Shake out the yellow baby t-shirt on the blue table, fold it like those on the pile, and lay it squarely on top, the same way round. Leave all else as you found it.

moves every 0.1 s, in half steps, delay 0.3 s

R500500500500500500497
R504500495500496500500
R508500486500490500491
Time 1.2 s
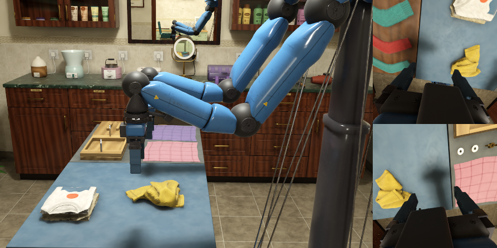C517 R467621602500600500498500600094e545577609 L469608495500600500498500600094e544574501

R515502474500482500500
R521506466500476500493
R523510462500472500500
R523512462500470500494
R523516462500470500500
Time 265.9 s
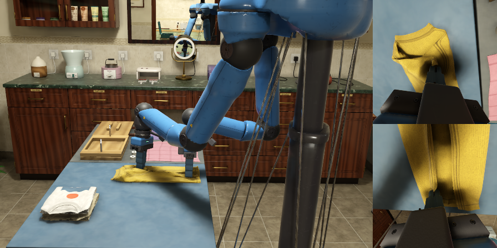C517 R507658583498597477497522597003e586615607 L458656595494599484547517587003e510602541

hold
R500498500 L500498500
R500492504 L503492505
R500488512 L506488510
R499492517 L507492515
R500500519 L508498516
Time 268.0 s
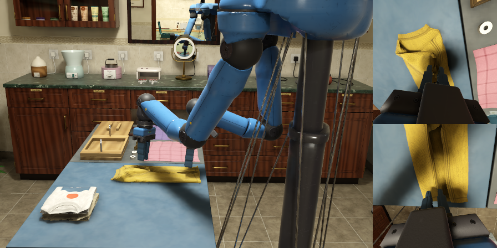C517 R506649587489597478495522597016e589614606 L460648599494599484547517587016e510600544

L480494472506524499500
L473494465507532500500
L469496462509534499500
L470498460509534499500
L469500458508536497500
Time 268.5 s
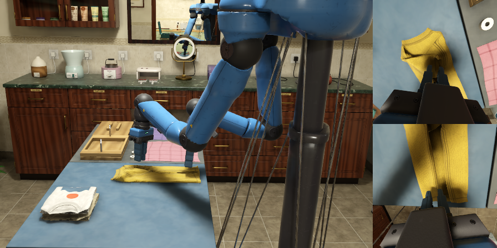C517 R506649587489597477495522597016e589614606 L456646593492599490562513577016e510603538

L465500456505536497500
L464504454503536498500
L464506454503536498500
L473506465503534498500
L482512476503532498500
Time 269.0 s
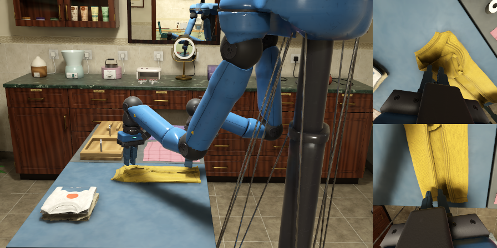C517 R506649587489597477495522597016e589614606 L447647581492600499585507553016e509606530

L493530488501524497500
L501546497498514497500
L503548501496508498500
L502540503497504499500
L502522503
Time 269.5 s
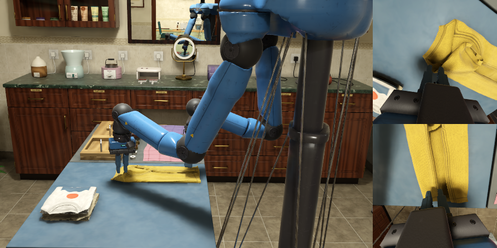C517 R506649587489597478495522597016e589614606 L442653576496600503595503530016e508607526

L501506502500500500500
hold
hold
L500486500
L500470500501502502500
L503458501502504503500
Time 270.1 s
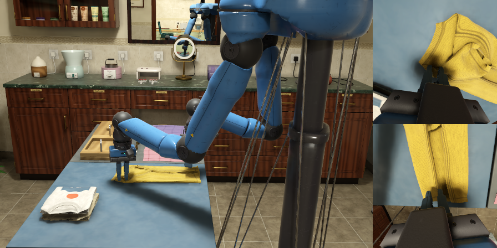C517 R506649587489597478495522597016e589614606 L443659576496600502596503528016e508607527

L506456501502508503507
L510468508501516502500
L515486517501526502512
L524494527501530502500
L531496535501532502513
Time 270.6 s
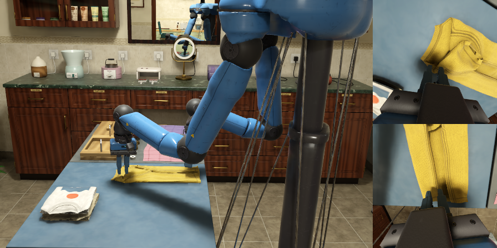C517 R506649587489597477495522597016e589614606 L443650577494600503597505523016e509607527

L536496539501534502500
L537498540503532501500
L534506540502528499500
L528518537499524498500
L520528535498516497500
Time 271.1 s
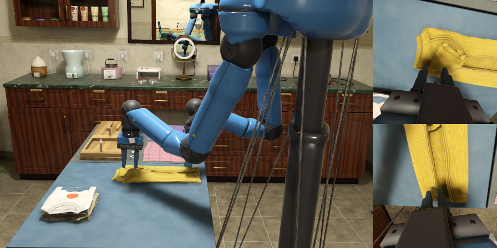C517 R506649587489597478495522597016e589614606 L451648585494600506600506493035e512607529

L513534532498508497500
L506532525
L503524517499500498500
L503512508
hold
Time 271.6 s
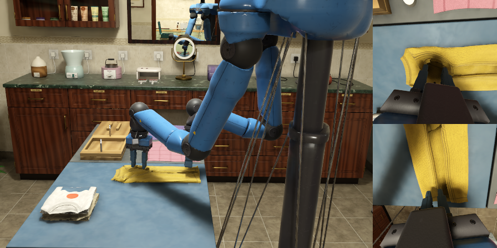C517 R506649587489597478495522597016e589614606 L457655595497600505597504478035e512606533

hold
hold
R501498506502494503500 L500488500501498502500
R503498512506486506500 L500474500
R507498519508478509500 L502460499502498503500
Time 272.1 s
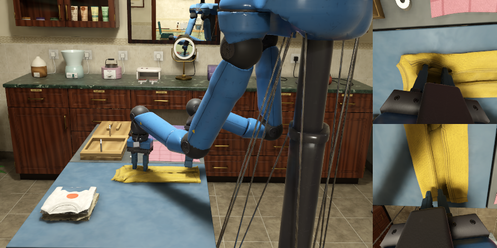C517 R506649587489597478495522597016e589614606 L457657596498600505597503478035e512605534

R508498524511472510503 L501456497503498508500
R509498525511470510500 L504468495503496508500
R508498524511468510504 L509482492503496505500
R508500524510468508500 L515490483503496505500
R509500525511468507500 L523492476501494506500
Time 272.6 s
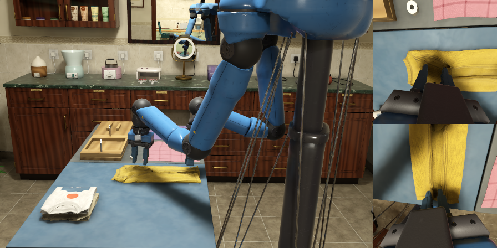C517 R507649592485597482473514595016e593613606 L458648596493599507598508481035e513606533

R508498524511468507500 L530494469501494506500
R507498522510468508503 L535496466503494505500
R508500521510468508500 L539498464503494505500
R509500518510468505500 L542498465501494506500
R508500514510468505500 L543498471501496506500
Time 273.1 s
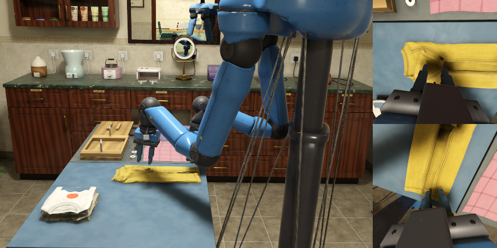C517 R509648599483598487444502583023e596613604 L465646589487599509598514486035e521611524

R507500512509468506503 L543500475502496503500
R508500509508466505500 L546502476503494501500
R510500508509466504500 L552502474503492501500
R510500505509468504500 L556504477503494501500
R509502504508468505503 L560504479503494501500
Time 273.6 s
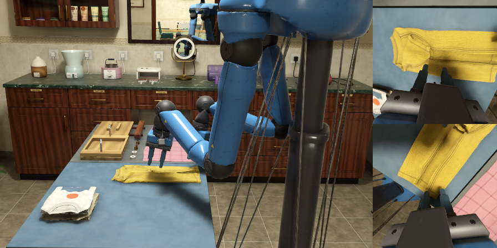C517 R512649603481598489422492561026e600612603 L477646581482598511598519491035e531615513

R508502505507466503500 L563504484502494499500
R507502503508466502500 L564506489500494500500
R504502502508466502500 L565508495499494498500
R504504502507468500504 L569508501500494496500
R504504500509468499500 L573510504499494494500
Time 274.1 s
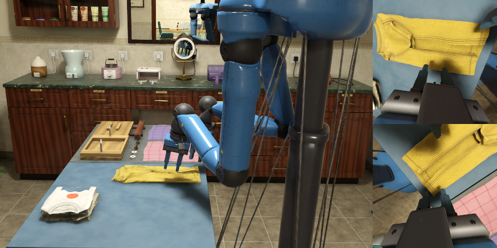C517 R514649604481598491407485533029e602611602 L493647576481597511598520498035e540615502

R503504498509468499500 L573512507497496495500
R502504499506474499500 L562510508498496497500
R500504500504480500500 L545508507498496497500
L524504504
R500500500500498500500
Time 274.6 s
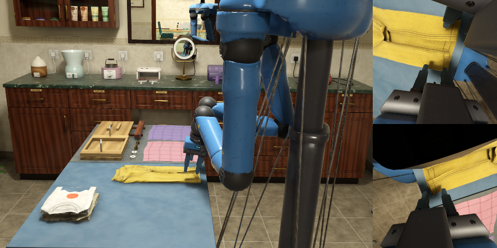C517 R515650604484598493401484503033e602611603 L512650577483598509599517503035e540615497

L501500502
hold
R500500500 L500502500
R502506499 L502506499
R502512499499500498500 L503512498499500498497
R502518499 L504518500498502497497
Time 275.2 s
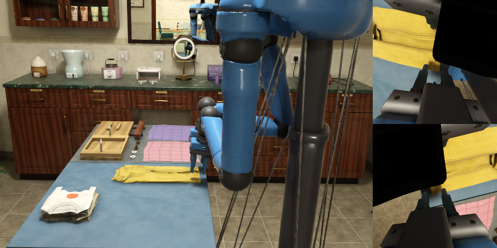C517 R515651604484599493401484498033e602611603 L515651578484598508599516503035e540615498

R502524499501500497500 L504524500498502497500
R503526498 L502526499
R499524498 L500526500
R500520500 L500520500
R500514500 L500514500
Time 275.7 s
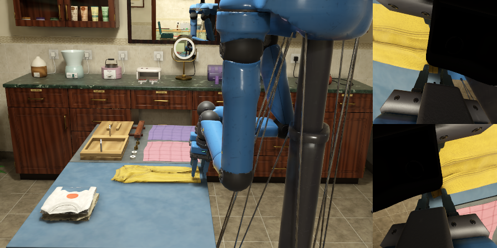C517 R515656604486599493401486498033e602611603 L516656577486599507599514502032e540615497

R500508500
R500502500500500500494 L500502500500500500496
R497502499 L498502501
R496502500500500500489 L496502500500500500490
R493500500 L493502500
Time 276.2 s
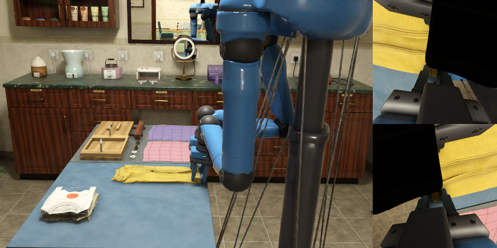C517 R515659604486599493401486498033e603611603 L516659577486599507599514502032e540615496

R493500500500500500492 L493502500500500500484
R493500500 L496500500
R496500500500500500495 L496500500500500500493
R497500499 L496500500
R497500499500500500497 L496500500500500500497
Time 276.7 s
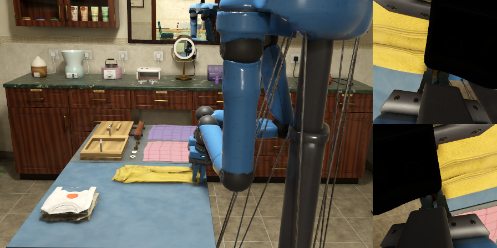C517 R514660603486599493401486498015e601611603 L515660577486599507599513502016e541615497

R496500500 L493500500
R494500501 L493502500
R493500500 L494502499
L496502500
R497500499 L497502499
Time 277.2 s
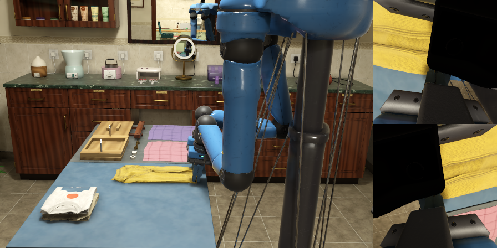C517 R513659604486599493401486498004e600612603 L513659578486599507599513502005e541615497

hold
hold
R500500500500500500495
hold
hold
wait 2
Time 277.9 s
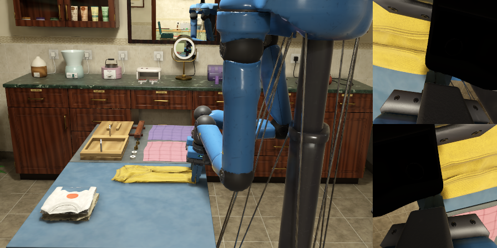C517 R512659603486599493401486498004e599612604 L513659577486599507599514502005e541615497

hold
R498486501499500503500 L497486499501500502500
R496470500500500504500 L496470500503500505500
R491454501501500506500 L493452500503500508500
R486442500504502510500 L487440499504498510500
R476438499502502511500 L477438500504498510500
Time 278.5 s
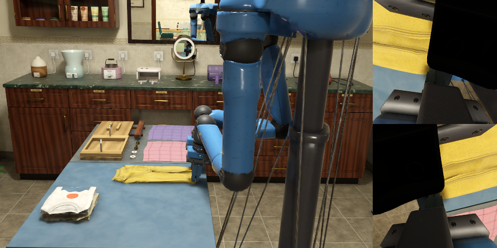C517 R512657603485599493401485498003e600612604 L512657577485599508599515502005e541615497

R468440499502500511500 L468440499502500511500
R460444499502500511500 L460444499503500512500
R454448498503500512500 L452448499503500512500
R450454499503500512500 L450454499503500512500
R445460499501500513500 L445458499503500512500
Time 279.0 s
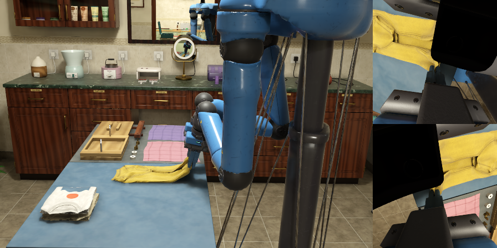C517 R506642603476597495403476499003e593613604 L507642577476597511597523503005e540615500

R440466498501502513500 L440464498501498513500
R435470498501502513500 L437470497501498513500
R435476498501500509500 L435478498501500509500
R436484500 L433484499500500504500
R435490498 L433490499
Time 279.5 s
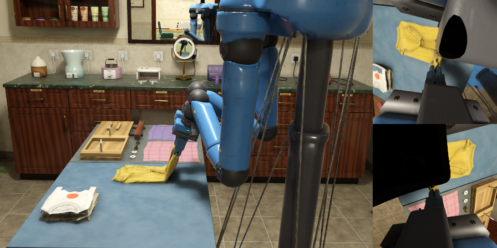C517 R491630603465594497406465499003e579615605 L491630577465593513594534505005e538615506

R435496498500500500500 L435494498500500500500
R435500498500500496500 L435500498500500496500
R436504500500500493500 L438506499500500493500
R438510499499500491500 L438512499499500491500
R440516498499500491500 L438516499499500491500
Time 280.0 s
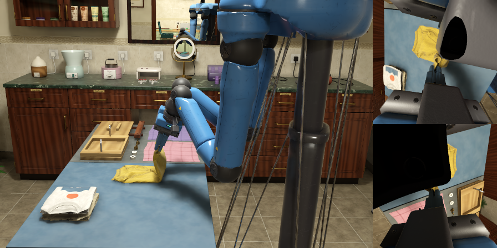C517 R473628602464593497407464499003e560614605 L473627576464592514593536505005e532615513

R442522498499500491500 L440522498499500491500
R445528499498500489500 L444528497498500489500
R448534500499500487500 L447534498498502485500
R450538499498498485500 L451538497498502485500
R457544499499498484500 L457544499497500483500
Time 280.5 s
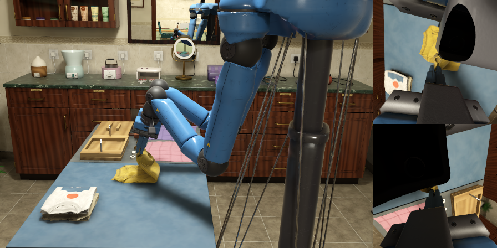C517 R456632602473596497404473499003e542610605 L456632576473595513596527504005e522612519

R464546499499500484500 L462546500497500483500
R474540500499500487500 L474540500497500488495
R484530501498500489500 L483530499497500492500
R493516500 L492516498500500496500
hold
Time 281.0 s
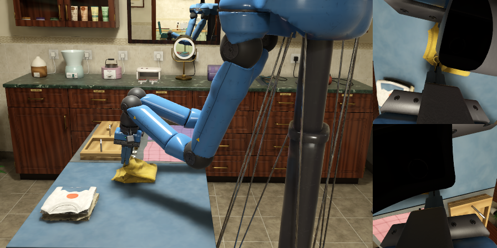C517 R444644602488599495401488498003e528603605 L444644576488599510599512503005e511609524

hold
hold
hold
hold
R498504501500500496500 L498506501498500497500
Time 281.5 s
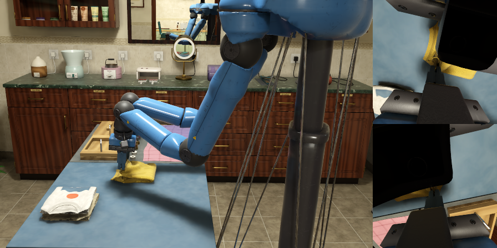C517 R442647602491599494400491498003e526602605 L442647575491599510600509503003e510608524

R496512500499500494500 L496512500497500492500
R496518500498500489500 L494518499496502490500
R494524501500500488500 L494524499495502489500
R494526501499500491500 L494526499497500492500
R496526500 L496526500500500496500
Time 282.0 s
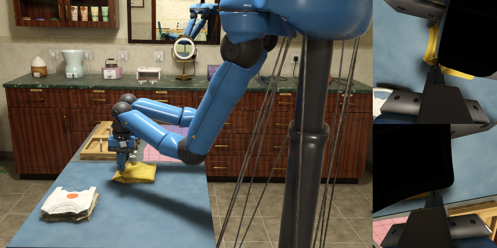C517 R442649602496600493400496498003e523601605 L442649575496600508600504502003e508607525

R500522500499500498500 L497522499
R500514500500500500513 L499514498500500500513
R500506500 L502508499
hold
hold
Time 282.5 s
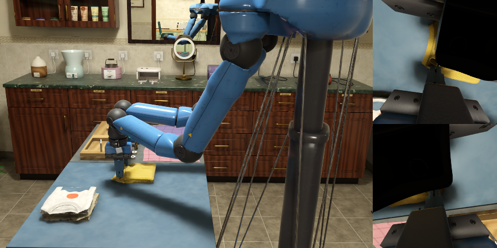C517 R441656602500600493400500498003e520598605 L441655575500600507600500502003e506606526

hold
hold
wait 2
L498498501
R494494499 L493494500
R487490499499500503500 L488490500499500503500
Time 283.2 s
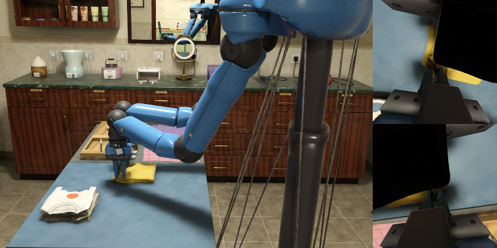C517 R441656602500600493400500498016e521599605 L441656575500600507600500502016e506606526

R483492499500500504500 L483492499500500504500
R484500501500500504500 L483500499500500504500
R486512500500500504500 L486512500499500506500
R488520500500500504500 L490520499499500506500
R496514500 L496514500
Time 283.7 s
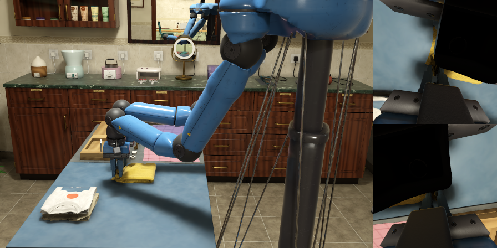C517 R437655602498600493400498498016e519597605 L437655575498600507600502502016e504605527

R500502500499500503500 L500502500
R500482500 L500482500
R503464501 L503464501
R510452501 L510452501
R519452500 L519450500
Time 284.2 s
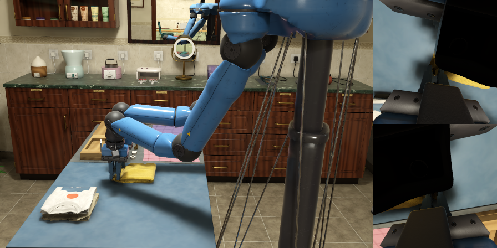C517 R436656602495600493400495498016e519597605 L436656575495600506600505502016e504605527

R516470499 L516468499
R506488499
hold
hold
hold
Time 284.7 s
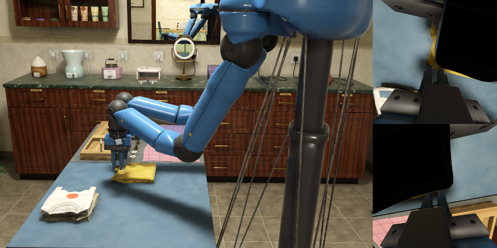C517 R439647602495600493400495498016e521599605 L439647575495600506600505502016e505606527

hold
R510500501 L510498501
R521500499 L522498501
R532500499 L533500500501498502500
R541500498 L540500501
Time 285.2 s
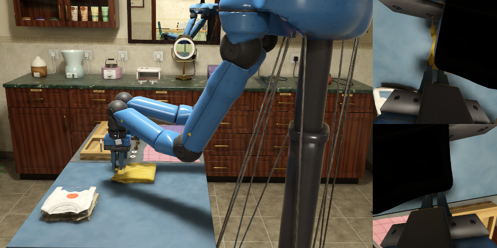C517 R439647602495600493400495498016e522599605 L439647575495600506600505502016e506606527

R544500499 L543500501
R543500501 L543500501
R543502501 L545502500
R545506500 L545506500
R545510500 L545510500502500499500
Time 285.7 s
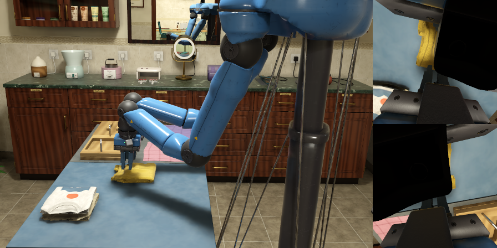C517 R450647602495600493400495498016e531605605 L450647576494600507600506503016e513609524

R543512501 L543514501
R536520501 L536520501
R529526501 L529526501
R526528500 L526528500
R528528499 L529528501
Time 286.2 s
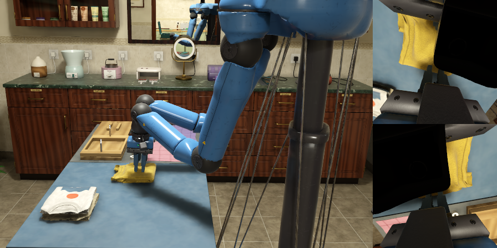C517 R461650602495600493400495498016e542610605 L461650576494600507600505503016e521612519

R523524500 L522524501
R514518500 L513518499
R506512501 L506510501
hold
L500502500
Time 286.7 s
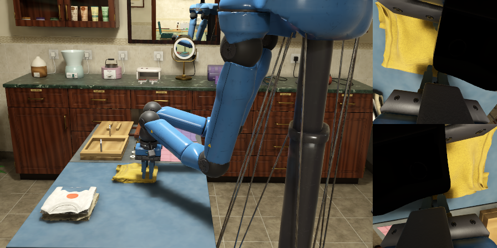C517 R467657602495600493400495498016e549612605 L467657576494600507600505503016e526614516

hold
hold
hold
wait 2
R500486500 L500486500
R497470499500500500505 L497470499500500500504
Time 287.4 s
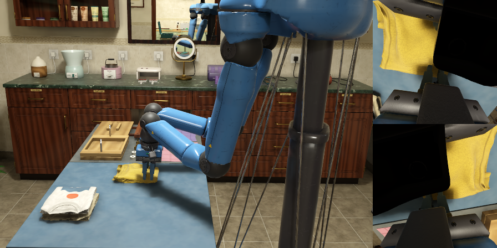C517 R467658602495600493400495498016e549612605 L468658576495600507600505503016e526614516

R494460499502502499500 L493458500500498500500
R490454499501506497509 L490454499499496498509
R481456500500510496500 L483456499498492497500
R472460501499512494505 L473462498499488494505
R462464500499514494500 L461464498499486494500
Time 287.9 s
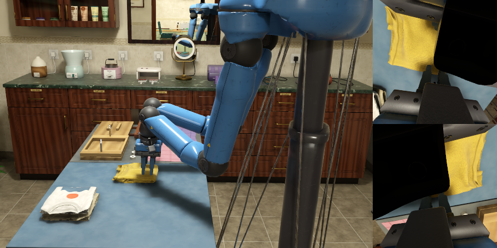C517 R466650602496600493400496500025e546611605 L466649576495600507600505504025e524613518

R455466500499514494505 L454468498499488494505
R446470501500514496500 L446472496499488494500
R438474499500516496505 L439476496500488496505
R429480500499516494500 L430480494500488496500
R425484500500514496500 L425482493500488496500
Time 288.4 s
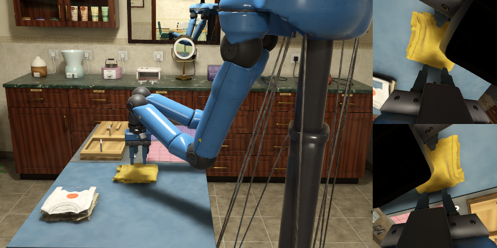C517 R455640602500600493401501513035e532605605 L455640575500600506599499516035e513609524

R434490501501510497500 L433488495500490496500
R451494500499508498500 L451496497499492498500
R474496500 L476498499
R493498500500502500503 L494498499500500500503
L502498499500500500500
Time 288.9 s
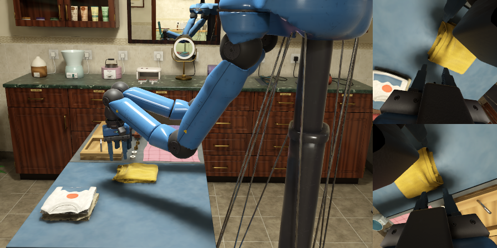C517 R437637602504600492403506525040e514593606 L437637574503600505597495526040e499602529

hold
hold
hold
hold
hold
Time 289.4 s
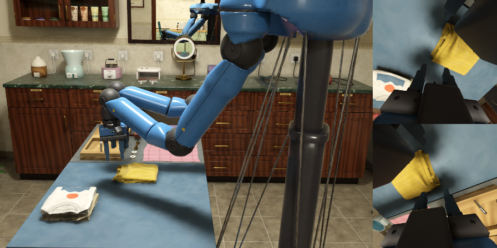C517 R437636602504600492404506526043e513592606 L437636574503600505596495526043e499602529

hold
R504498502 L502498503
R505500508 L501498509500502500500 B500500503
R505500516500502500500 L503500517500504500500 B500500508
R508500524500506500500 L505500523500504500500 B500500512
R511498529500506500500 L506500529500506500500 B500500515
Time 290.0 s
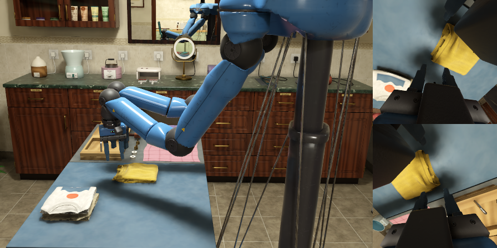C517 R437636602504600492403506525043e513593606 L437636574503600505596495526043e498601529

R514498534500506500500 L507500533500508500500 B500500518
R518500536500508500500 L508498535500508500500 B500500520
R517500539500508500500 L510498539501508502500 B500500520
R517500539500508500500 L510500539501508502500 B500500520
R516500537500508500500 L508500540500508500500 B500500520
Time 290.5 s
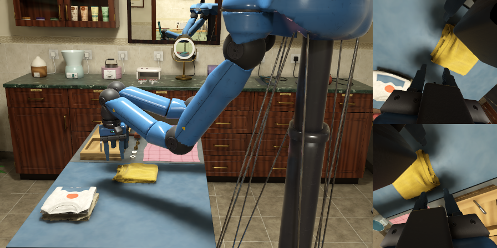C517 R436636602504600491403506525043e513595606 L437637574504600505597495526043e499599529

R515500535500508500500 L506498536500508500500 B500500519
R513498532500506500500 L507498531500506500500 B500500517
R510498524500506500500 L506500525502504499500 B500500514
R509500518 L504498518502504499500 B500500510
R505500511 L502498511 B500500506
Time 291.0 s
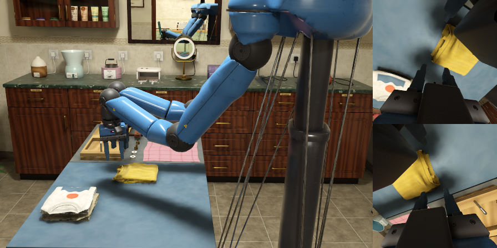C517 R436636602503600491403506525043e512598605 L437636574503600505597496526043e500597529

hold
L501500502
hold
hold
hold
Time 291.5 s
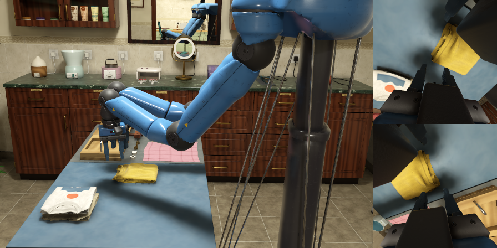C517 R436637602504600491403506525043e512599605 L436636574504600505596495526043e500596528

R500504500 L500504500
R500520500e500518500 L500520500e500518500
R500536500e500536500 L500536500e500536500
R500544500e500544500 L502546499e500544500
R500542500e500542500 L500542500e500542500
R502536499e500540500 L500536500e500540500
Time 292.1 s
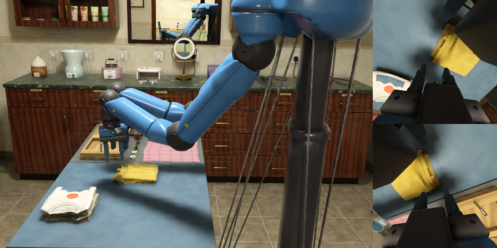C517 R436640602504600491403506525043e512602605 L437640574503600505596495526043e500600528

R502522499e498530501 L500520500e498530501
hold
hold
hold
hold
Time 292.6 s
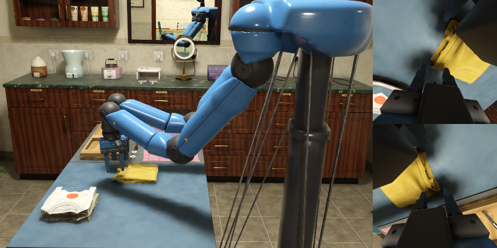C517 R436649602504600491403506525043e512611605 L437649574504600505596495526043e500609528

R498504501501498497500 L499504498501502497500
R497506502500496493503 L497508499500504493503
R497510502500494488500 L496514498503506489500
R498516504499494487504 L496516498503508486504
R499516503498492485500 L499516498502508485500
